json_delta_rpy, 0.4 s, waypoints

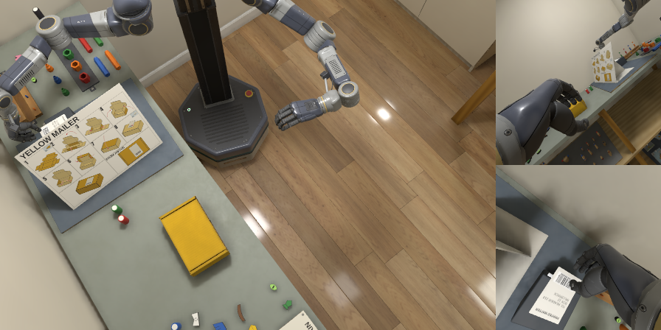R 282 -712 1007, -14 41 -90, 29 -85 -44, 22, tips 15 28 124, 21 65 125, 4 66 125, -13 66 121, -27 68 109. L 530 186 1071, 2 -64 -77, -2 77 -64, 40, tips 15 -19 124, 21 -74 125, 4 -74 125, -13 -74 121, -27 -77 110. Base. Camera 1130 -38 2372, -34 4 -94, 26 96 -5

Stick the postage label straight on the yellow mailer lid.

{"right": {"position": {"x": -2.9, "y": 5.9, "z": -36.1}, "rotation": {"roll": 12.2, "pitch": 4.4, "yaw": 0.4}, "grip": 0.22, "thumb": {"thumb_x": 0.0, "thumb_y": -0.3, "thumb_z": -0.2}, "index": {"index_x": 0.0, "index_y": 0.3, "index_z": 0.7}, "middle": {"middle_x": -0.1, "middle_y": -0.3, "middle_z": 0.8}, "ring": {"ring_x": 0.0, "ring_y": -0.1, "ring_z": 0.0}, "little": {"little_x": -0.1, "little_y": 0.1, "little_z": 0.0}}, "left": {"position": {"x": 0.5, "y": -0.3, "z": -0.2}, "rotation": {"roll": -0.1, "pitch": 0.0, "yaw": 0.0}, "thumb": {"thumb_x": 0.2, "thumb_y": -0.3, "thumb_z": -0.1}, "index": {"index_x": 0.0, "index_y": 0.2, "index_z": 0.0}, "middle": {"middle_x": 0.0, "middle_y": 0.5, "middle_z": -0.1}, "ring": {"ring_x": 0.0, "ring_y": 0.6, "ring_z": 0.0}, "little": {"little_x": 0.0, "little_y": 0.5, "little_z": 0.0}}, "base": {"forward": -0.1, "left": -0.1, "turn_left": 0.0}}
